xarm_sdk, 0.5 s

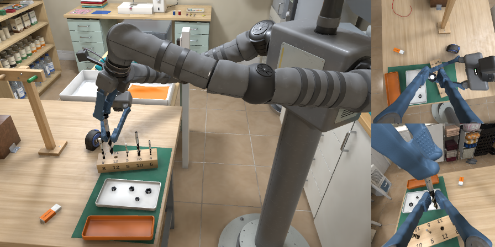R 710 -146 163, 44 75 -50, 86 -51 -1, 10. L 717 -145 261, 30 -31 -90, -72 -69 0, 20. Camera 820 601 715, -37 -73 -57, -89 45 0
right.set_servo_cartesian([710.1, -145.5, 162.7, -179.4, -60.0, 58.8])
right.set_gripper_position(71)
left.set_servo_cartesian([717.0, -145.4, 260.8, -180.0, -25.5, -46.1])
left.set_gripper_position(138)

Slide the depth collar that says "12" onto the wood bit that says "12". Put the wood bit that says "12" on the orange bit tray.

right.set_servo_cartesian([710.0, -145.3, 163.5, -179.6, -60.0, 59.0])
right.set_gripper_position(0)
left.set_servo_cartesian([717.0, -145.3, 246.6, -180.0, -25.5, -46.1])
left.set_gripper_position(0)
